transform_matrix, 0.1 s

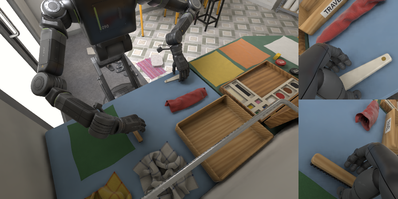R 539 -153 27, 0 0 -100, -5 100 0, 41, tips 15 19 124, 21 75 126, 4 75 125, -13 75 122, -27 77 109. L 373 244 15, 0 0 -100, -100 7 0, 53, tips 15 -13 125, 21 -81 126, 4 -81 126, -13 -82 122, -28 -84 109. Base. Camera 824 -219 663, -50 28 -82, 52 85 -2
right matrix: -0.999 -0.053 -0.003 0.539 -0.053 0.999 0.001 -0.153 0.003 0.001 -1.000 0.027; gripper: 0.041; thumb: 0.015 0.019 0.124; index: 0.021 0.075 0.126; middle: 0.004 0.075 0.125; ring: -0.013 0.075 0.122; little: -0.027 0.077 0.109
left matrix: -0.066 -0.998 -0.002 0.373 -0.998 0.066 -0.003 0.244 0.003 0.002 -1.000 0.015; gripper: 0.053; thumb: 0.015 -0.013 0.125; index: 0.021 -0.081 0.126; middle: 0.004 -0.081 0.126; ring: -0.013 -0.082 0.122; little: -0.028 -0.084 0.109
base: 0.000 0.000 0.000

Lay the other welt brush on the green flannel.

right matrix: -0.999 -0.053 -0.002 0.539 -0.053 0.999 0.001 -0.153 0.002 0.001 -1.000 0.027; gripper: 0.031; thumb: 0.015 0.025 0.124; index: 0.021 0.070 0.126; middle: 0.004 0.070 0.125; ring: -0.013 0.070 0.122; little: -0.027 0.073 0.109
left matrix: -0.066 -0.998 -0.004 0.372 -0.998 0.066 -0.003 0.244 0.003 0.004 -1.000 0.014; gripper: 0.044; thumb: 0.015 -0.019 0.125; index: 0.021 -0.076 0.126; middle: 0.005 -0.076 0.126; ring: -0.013 -0.077 0.122; little: -0.028 -0.080 0.109
